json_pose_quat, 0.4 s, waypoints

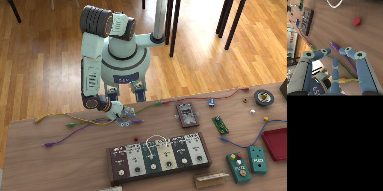R 346 -23 49, 6 67 -74, -7 -74 -67, 26, tips 0 -21 146, 18 11 147, -18 11 147. Base. Camera 1058 -99 1199, -58 12 -80, 18 98 1
{"arm": {"position": [0.346, -0.023, 0.049], "rotation": [0.361, -0.932, 0.043, -0.016], "gripper": 0.026, "thumb": [0.000, -0.021, 0.146], "index": [0.018, 0.011, 0.147], "middle": [-0.018, 0.011, 0.147]}, "base": [0.000, 0.000, 0.000]}

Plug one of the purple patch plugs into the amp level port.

{"arm": {"position": [0.350, 0.006, 0.015], "rotation": [0.357, -0.933, 0.044, -0.015], "middle": [-0.018, 0.011, 0.146]}}
